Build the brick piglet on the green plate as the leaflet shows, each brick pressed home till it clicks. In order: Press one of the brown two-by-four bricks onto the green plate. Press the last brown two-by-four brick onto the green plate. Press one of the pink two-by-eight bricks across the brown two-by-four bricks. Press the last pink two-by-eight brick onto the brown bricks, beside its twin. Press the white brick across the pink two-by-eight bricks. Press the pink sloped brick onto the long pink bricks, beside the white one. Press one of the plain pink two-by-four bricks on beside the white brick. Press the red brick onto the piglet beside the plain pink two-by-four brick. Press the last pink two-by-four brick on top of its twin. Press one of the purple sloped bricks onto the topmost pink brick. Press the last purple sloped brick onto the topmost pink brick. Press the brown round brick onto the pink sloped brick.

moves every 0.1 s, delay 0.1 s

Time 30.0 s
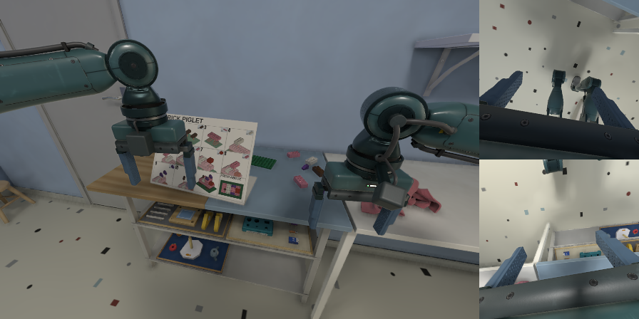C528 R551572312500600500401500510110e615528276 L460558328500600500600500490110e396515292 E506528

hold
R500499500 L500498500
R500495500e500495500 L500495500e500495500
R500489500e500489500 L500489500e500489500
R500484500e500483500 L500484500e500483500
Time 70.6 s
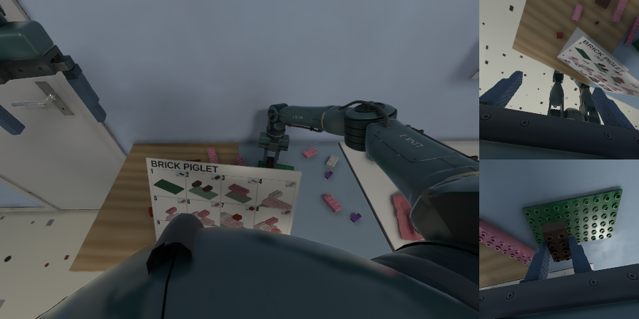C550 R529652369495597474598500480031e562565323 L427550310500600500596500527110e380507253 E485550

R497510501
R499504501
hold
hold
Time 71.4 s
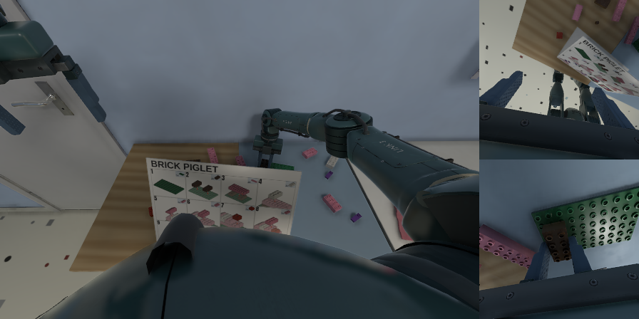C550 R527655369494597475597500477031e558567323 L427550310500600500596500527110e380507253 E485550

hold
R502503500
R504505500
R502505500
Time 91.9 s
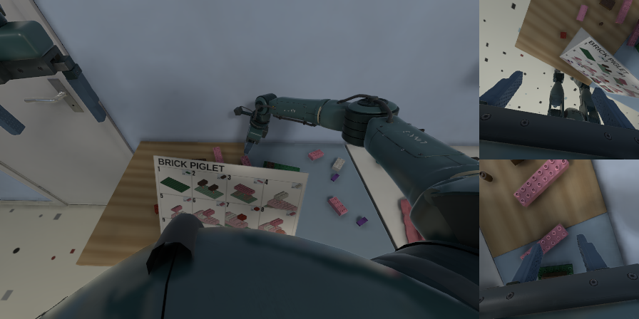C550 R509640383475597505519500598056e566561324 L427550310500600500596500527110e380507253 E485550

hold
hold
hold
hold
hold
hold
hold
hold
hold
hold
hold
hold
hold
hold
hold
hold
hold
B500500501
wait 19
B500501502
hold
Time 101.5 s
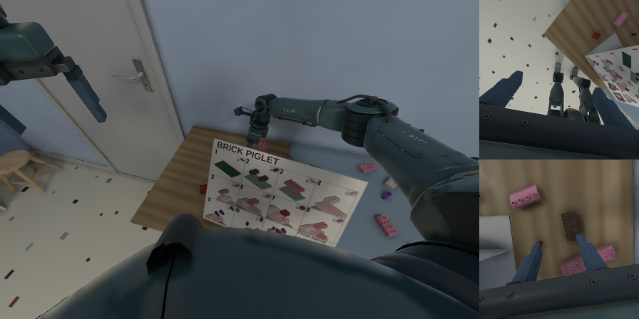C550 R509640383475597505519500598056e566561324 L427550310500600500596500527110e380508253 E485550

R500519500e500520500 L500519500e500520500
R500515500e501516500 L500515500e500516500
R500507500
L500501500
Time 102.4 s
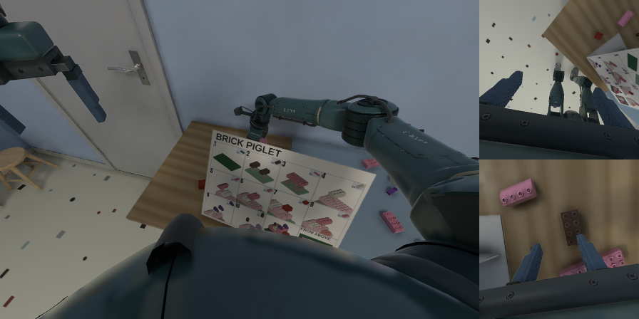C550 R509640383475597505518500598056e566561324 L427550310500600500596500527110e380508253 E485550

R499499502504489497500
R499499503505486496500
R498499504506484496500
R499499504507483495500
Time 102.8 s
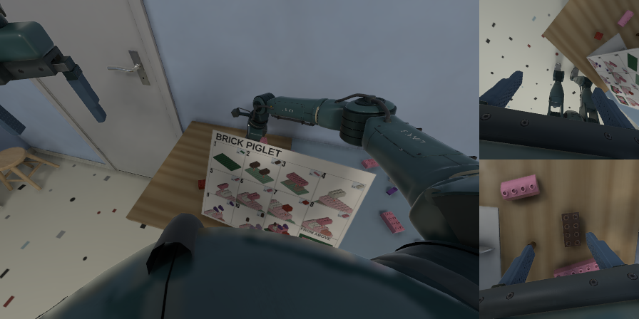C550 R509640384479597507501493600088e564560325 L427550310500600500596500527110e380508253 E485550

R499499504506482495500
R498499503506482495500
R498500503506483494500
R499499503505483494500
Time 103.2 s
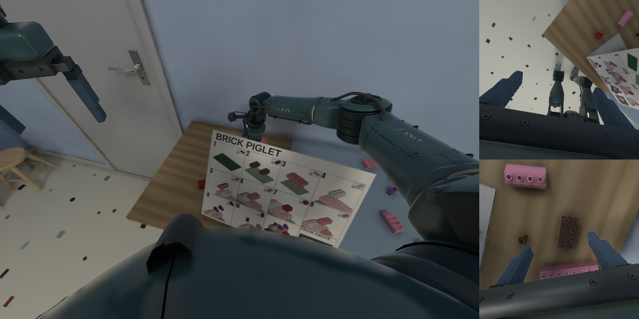C550 R508639385483598511474485595088e562559325 L427550310500600500596500527110e380508253 E485550

R499499504505482494500
R498500504505482494500
R498500504504483494500
R499499504504483494500
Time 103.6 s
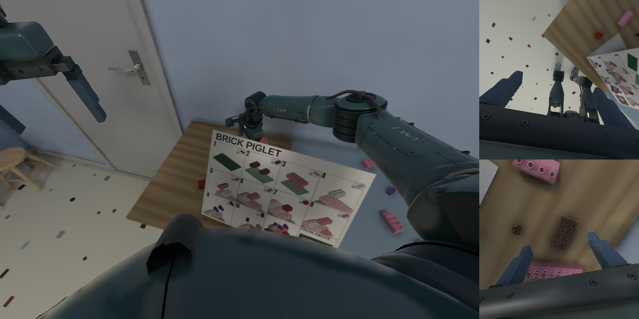C550 R508639387489598515448482583088e559559326 L427550310500600500596500527110e380507253 E485550

R499499503504483494500
R498500503504482493500
R498500504504482493500
R498500504504483493500
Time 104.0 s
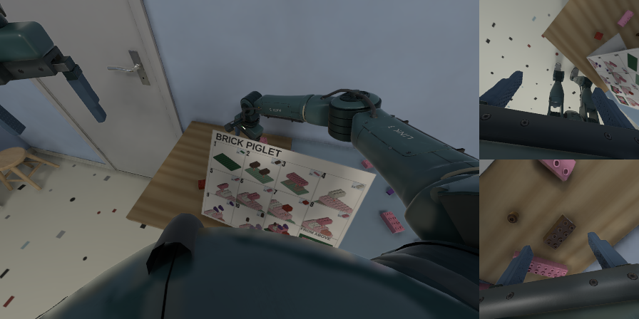C550 R507639388494598518426483566088e556558326 L427550310500600500596500527110e380508253 E485550

R499500503503483493500
R499501503503483493500
R499502503503483493500
R499503502502483493500
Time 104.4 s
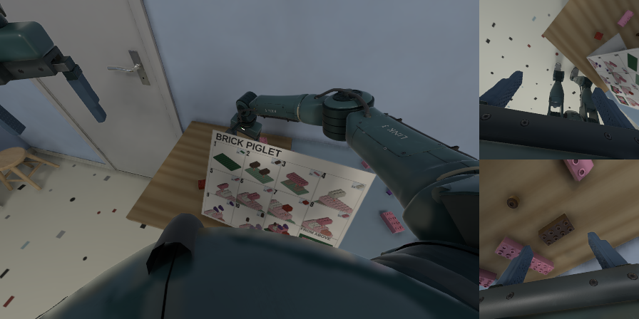C550 R506639390499598522411489544088e553558326 L427550310500600500596500527110e380508253 E485550

R500503502502483492500
R501503501502485493500
R501503500501489495500
R500504500501494497500
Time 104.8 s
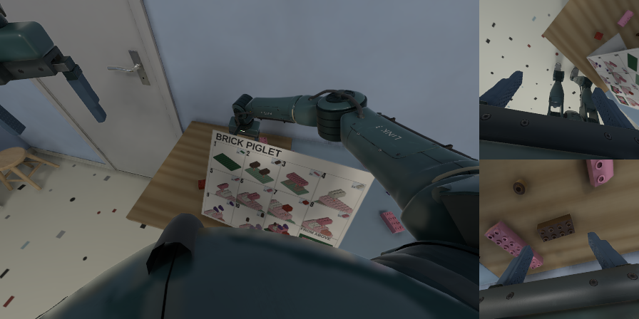C550 R507640391504597525402498521088e551558326 L427550310500600500596500527110e380507253 E485550

R500503500500497499500
hold
R501500500500500500500
R500500500
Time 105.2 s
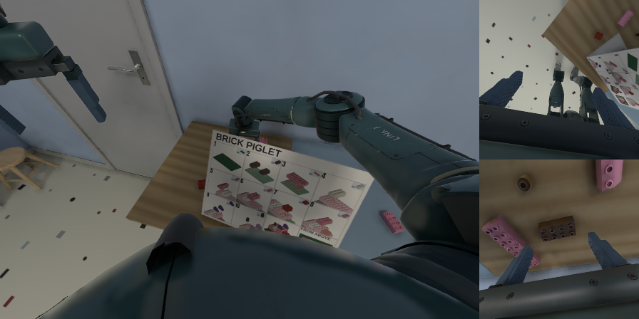C550 R507641391504597525401500517088e551558326 L427550310500600500596500527110e380508253 E485550

hold
R500503500
R500507500
R500512500
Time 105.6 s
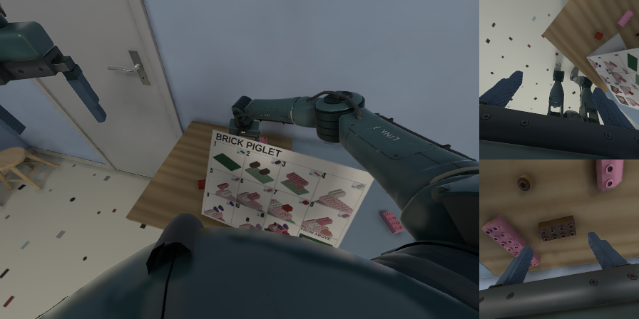C550 R507642391504597525401500517088e550559326 L427550310500600500596500527110e380508253 E485550

R500516500
R500516499
R500515499
R500510501
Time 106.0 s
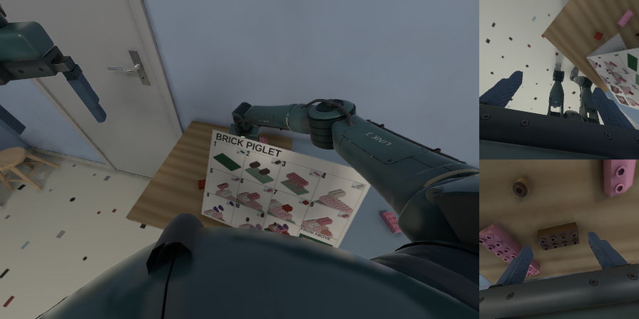C550 R507648390504597525401500517088e547563324 L427550310500600500596500527110e380508253 E485550

R499507500
hold
R500501500
R500500500500501500460
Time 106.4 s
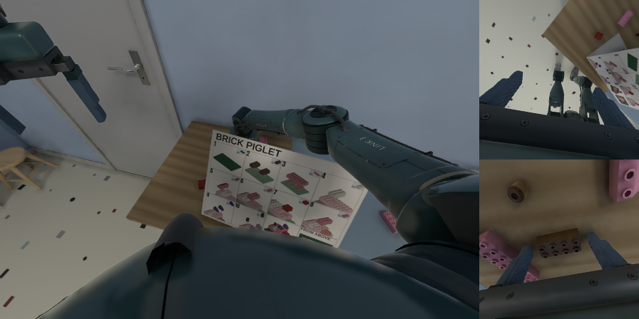C550 R507651390504597525401500517088e546565324 L427550310500600500596500527110e380508253 E485550

R500500500500501500460
R500500500500500500460
R500500500500500500460
R500500500500500500460
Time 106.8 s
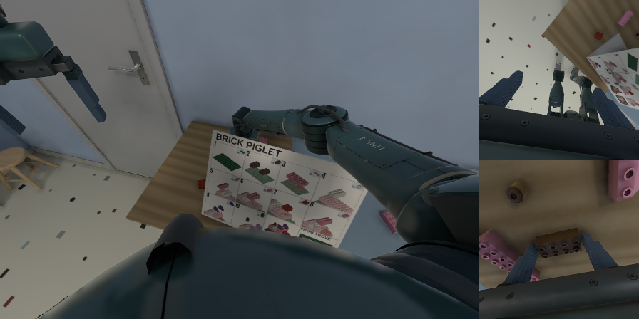C550 R507651391504597525402500518064e545565323 L427550310500600500596500527110e380508253 E485550

R500500500500500500490
R500499500500500500490
R500493500500501500490
R502485500500504500500
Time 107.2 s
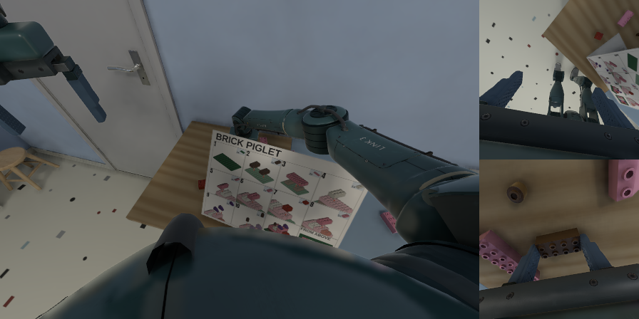C550 R506650390505597525402500518063e546564324 L427550310500600500596500527110e380508253 E485550

R506476498499510501500
R511472495497515502500
R519474492497517503500
R526479489497518503500
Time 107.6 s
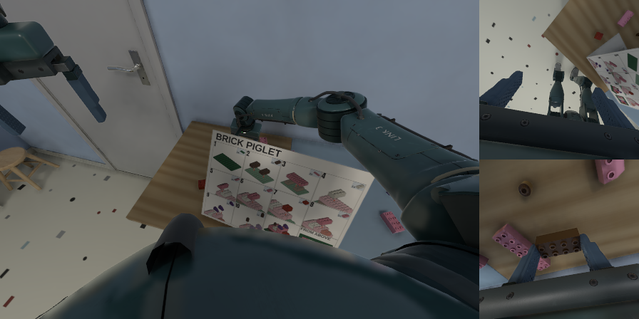C550 R511639389507597522407498537063e555557326 L427550310500600500596500527110e380508253 E485550

R531485487497519502500
R533491486497519501500
R534496486497518501500
R535499487498518501500
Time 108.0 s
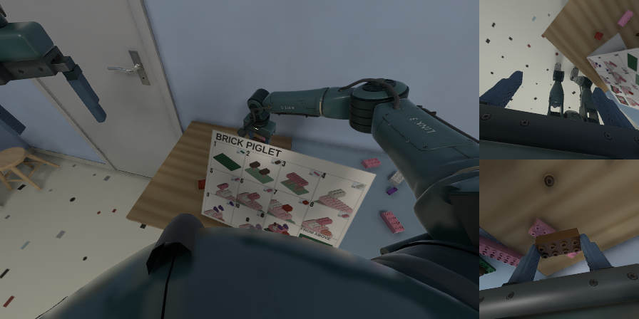C550 R525635383510598516421498561063e570552326 L427550310500600500596500527110e380508253 E485550

R536501486498519501500
R535502486498519501500
R535502486498519501500
R535502486498519500500
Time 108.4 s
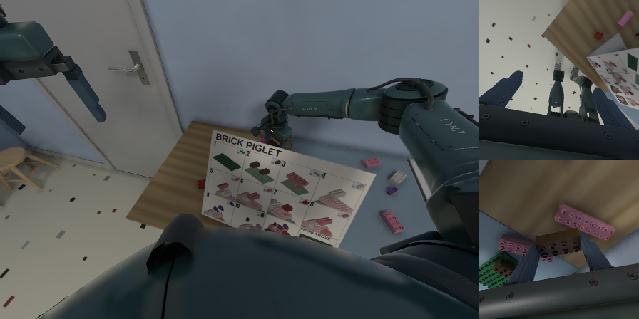C550 R540635377512599511441498581063e582551322 L427550310500600500596500527110e380508253 E485550

R535503486498519499500e522495491
R535503486498519499500
R535502486499518499500
R535502486499518499500
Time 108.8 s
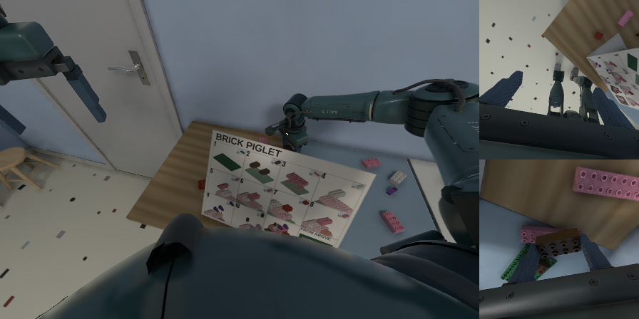C550 R556636370515599505466501594063e592549318 L427550310500600500596500527110e380508253 E485550

R535502486499519499500
R535502486499519499500
R535502486499519498500
R535503486499519497500
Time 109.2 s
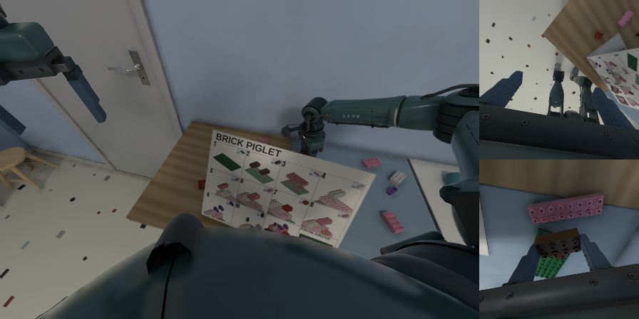C550 R570637364517598499494502600063e601549312 L427550310500600500596500527110e380508253 E485550

R535503486500519497500
R535504486500518498500
R535505486500518497500
R535507487500518497500
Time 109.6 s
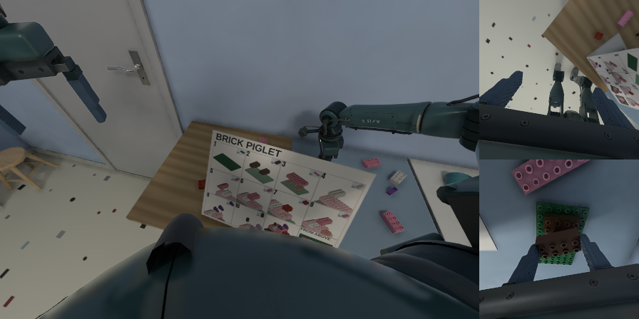C550 R586639358520598493522502598063e608548306 L427550310500600500596500527110e380508253 E485550

R532510487500518497500
R527513489500517497500
R517514493500512497500
R508514497500508498500
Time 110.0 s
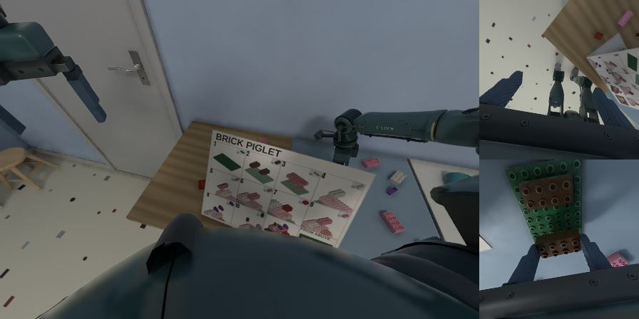C550 R597644354522597488545500590063e611550303 L427550310500600500596500527110e380508253 E485550

R502508499
R500503500
hold
R500500500
hold
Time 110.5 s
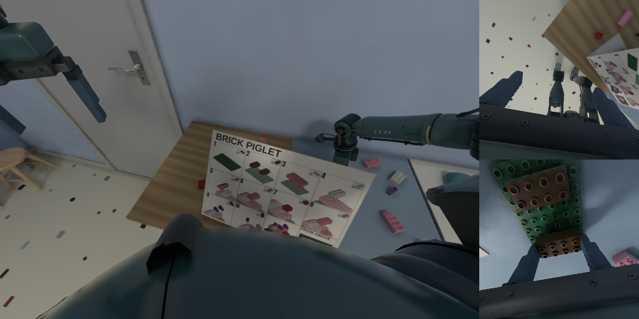C550 R597646353523597488547500588063e610551303 L427550310500600500596500527110e380508253 E485550

hold
R500502498
R500505497500501500500
R500505497
R501504498
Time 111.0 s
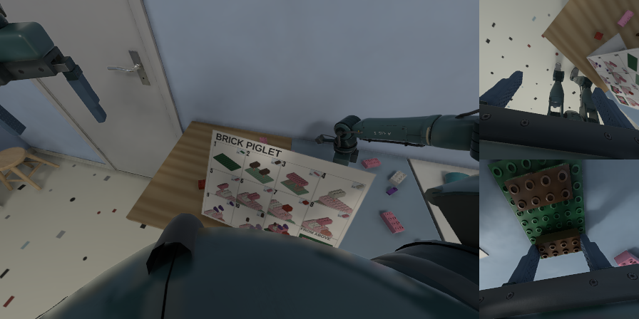C550 R597647352523597488548500588063e610551303 L427550310500600500596500527110e380508253 E485550

R501503498
R502504499
R501507500
R500510500
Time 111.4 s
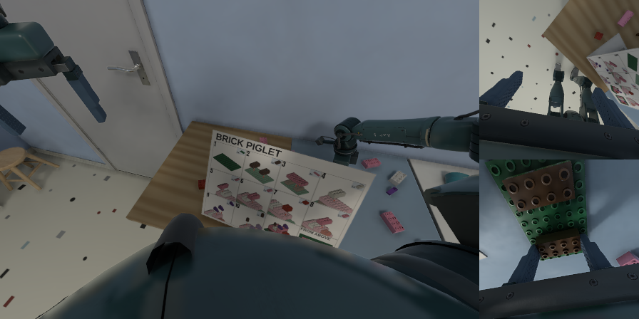C550 R598649352523597488548500588063e610552304 L427550310500600500596500527110e380508253 E485550

R500515500
R500518500
R500516500
R500515500
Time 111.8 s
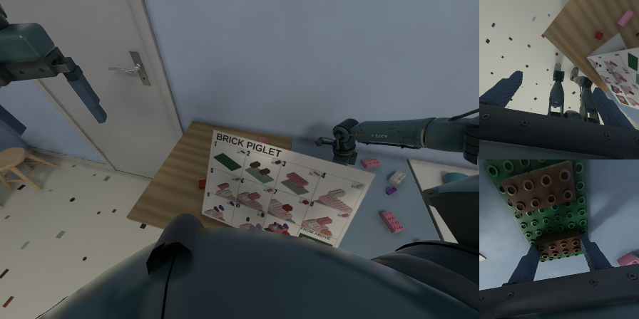C550 R598650353524596487548500588063e610553305 L427550310500600500596500527110e380508254 E485550

R500509500e500499500
R500504500e501496500
R500502500
hold
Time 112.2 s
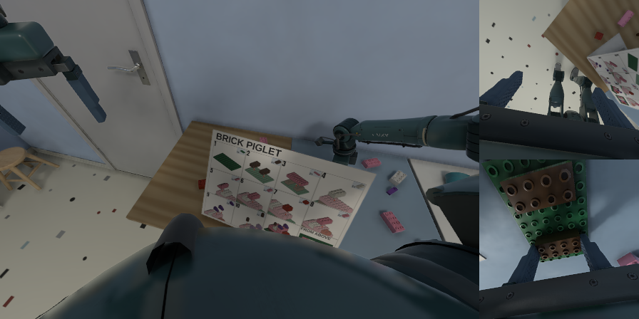C550 R598649352524596487548500588063e609551304 L427550310500600500596500527110e380507253 E485550

hold
hold
R499502500501499501510
hold
hold
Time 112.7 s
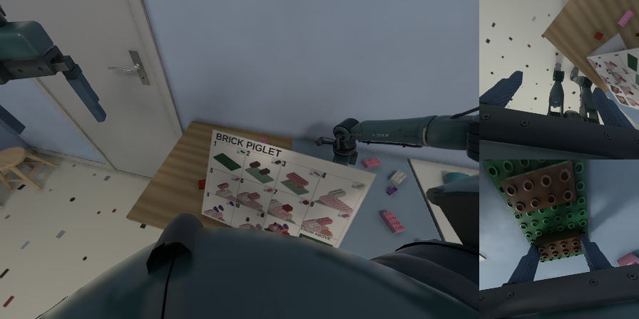C550 R598649352523597488548500588067e610551304 L427550310500600500596500527110e380507253 E485550

R500501500500500500500
R500499500
R500491500
R498483501501501501500
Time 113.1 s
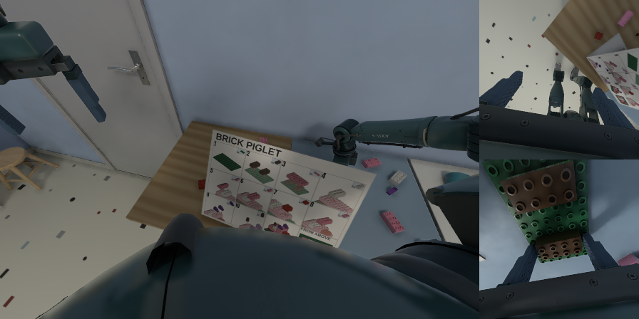C550 R598648352523597488548500588073e610551304 L427550310500600500596500527110e380507253 E485550

R489477506504506501500
R478475513507512502500
R468480519508515502500
R461487522509516503483
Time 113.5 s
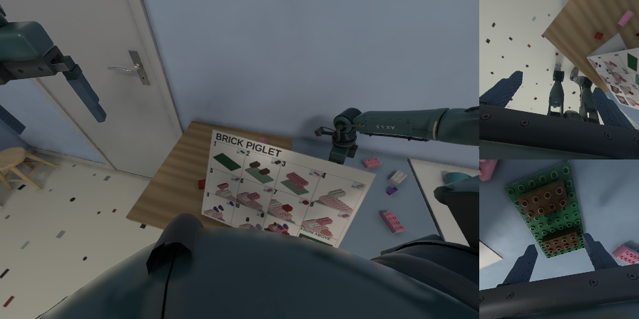C550 R590639357519598493560493580073e610548304 L427550310500600500596500527110e380507253 E485550

R458493523509516503500
R458495524509516504500
R458497524509516504500
R458498524509516505500
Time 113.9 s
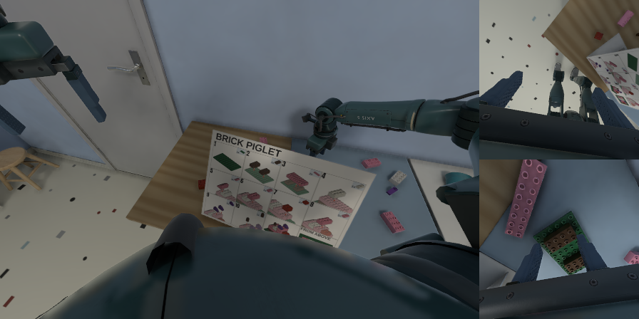C550 R572636367514599503578488562056e603549311 L427550310500600500596500527110e380507253 E485550

R457498524508516505500
R458498523508516506500
R458498523508516506500
R458498523508516506500e473503515
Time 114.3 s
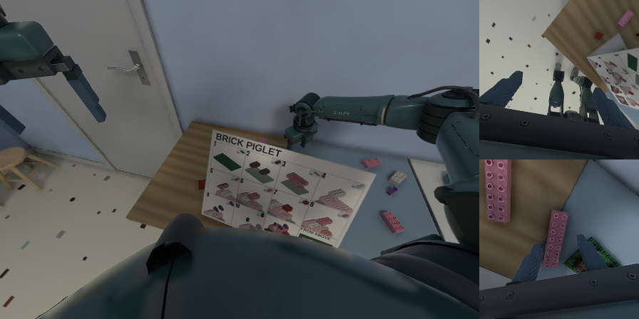C550 R553636377508599512591488540056e593552317 L427550310500600500596500527110e380507253 E485550

R457499524508516507500e470504515
R458501524507516507500
R461506522507515507500
R465510520506514507500
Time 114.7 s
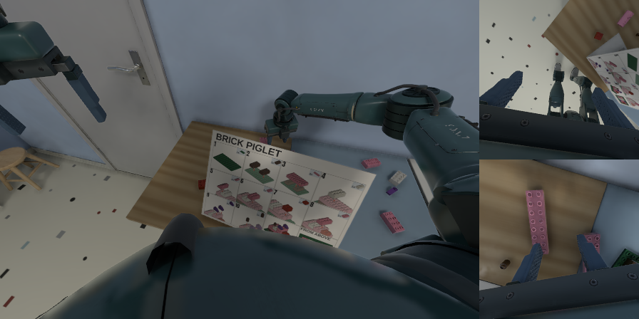C550 R535637388502598521599495516056e579555323 L427550310500600500596500527110e380508253 E485550

R477513513505510505500
R490514506503506503500
R498509502502503502500
R499503501
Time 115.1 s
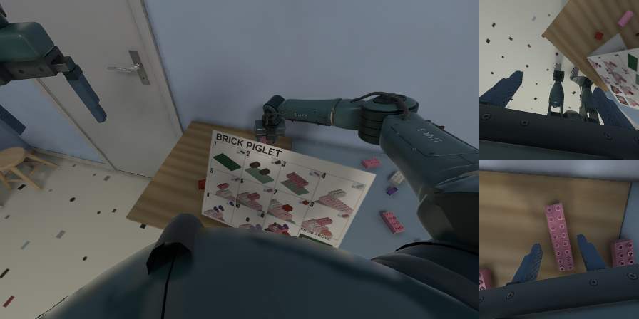C550 R529642391499597526600500505056e573559323 L427550310500600500596500527110e380508253 E485550

R500500500500500500500
hold
R500501500
R501505500
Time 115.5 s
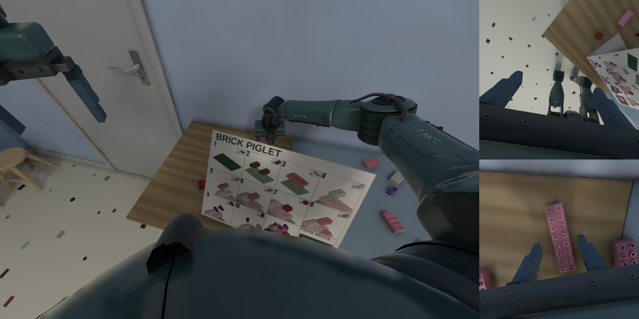C550 R529642391499597526600500505056e573559324 L427550310500600500596500527110e380508253 E485550

R501510500
R501516500
R501520501
R500517500
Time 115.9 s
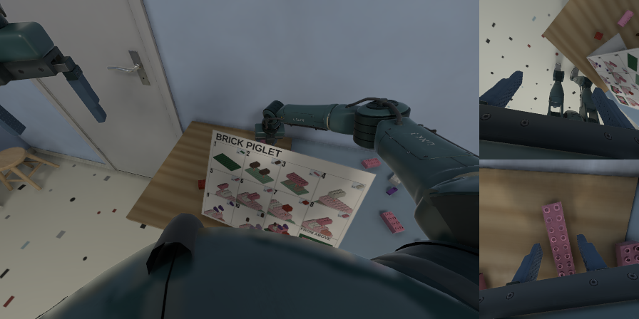C550 R529648391499597526600500505056e570562323 L427550310500600500596500527110e380508253 E485550

R500511500
R500505500
hold
R500500500
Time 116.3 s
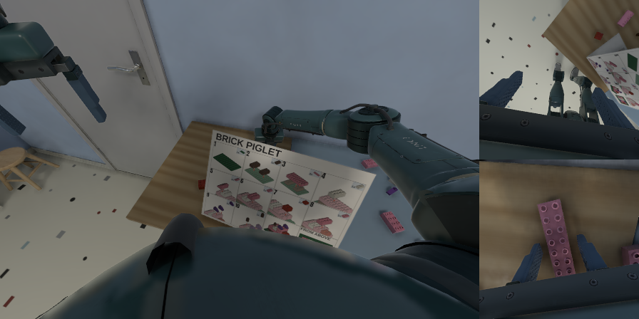C550 R529651391499597526600500505056e569564323 L427550310500600500596500527110e380508253 E485550

R500500500500500500460
R500500500500500500460
R500500500500500500460
R500500500500500500460
R500500500500500500462
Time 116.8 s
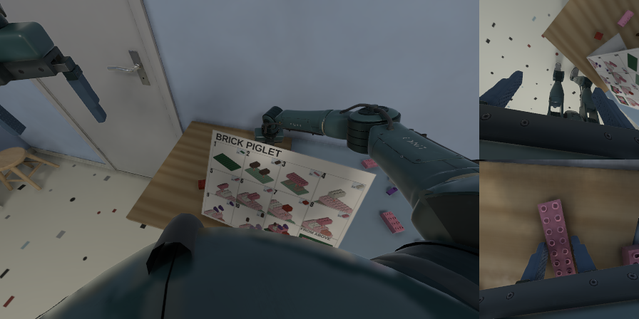C550 R529651391499597526600500505032e569564323 L427550310500600500596500527110e380508253 E485550

hold
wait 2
R501496500500499500500
R501489499500498500500
R509482496499494500500
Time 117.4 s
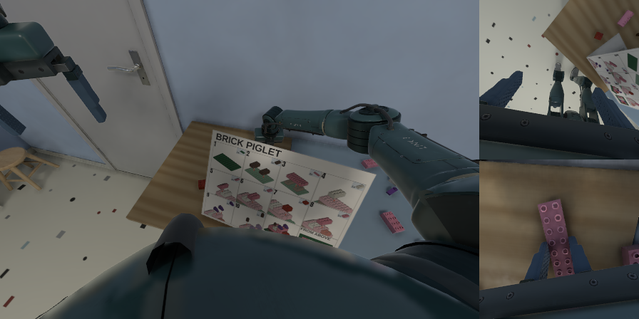C550 R530650391499597526600500506031e571563323 L427550310500600500596500527110e380508253 E485550

R521478489498488499500
R533480484498484499500
R539485481499482500500
R542490479499481500500
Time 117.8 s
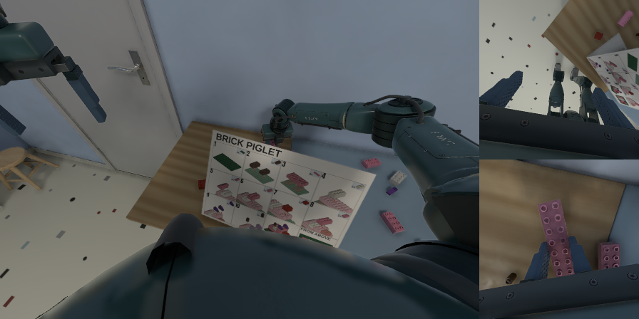C550 R540641386495597524597499524031e588557319 L427550310500600500596500527110e380508253 E485550

R542493479498481500500
R543494479499481500500
R543495479499482500500
R543496479499482500500
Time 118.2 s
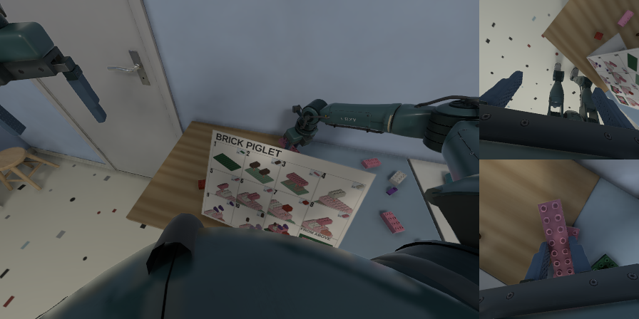C550 R558638377489597520586500550031e604553308 L427550310500600500596500527110e380508253 E485550

R543496478500481500500
R543497478500481501500
R543498479500481501500
R542501480501482501500
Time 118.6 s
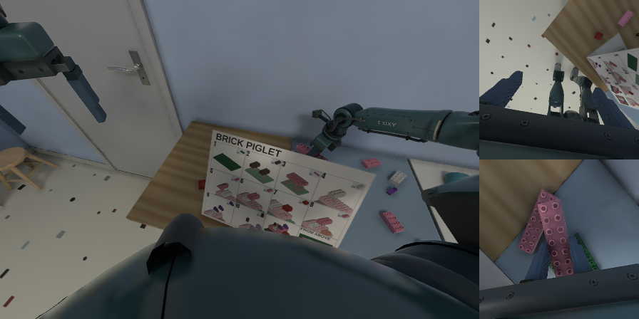C550 R577636368483597516569501572031e616550297 L427550310500600500596500527110e380508253 E485550

R540505480502482501500
R531510485501485501500
R517514492501490500500
R505512497500494500500
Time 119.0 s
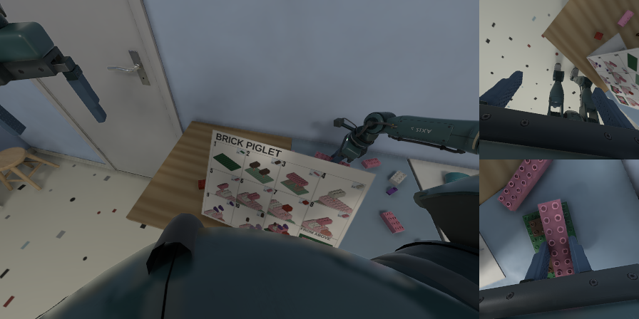C550 R591639360477597513551500586031e620549291 L427550310500600500596500527110e380508253 E485550

R501507499
hold
hold
hold
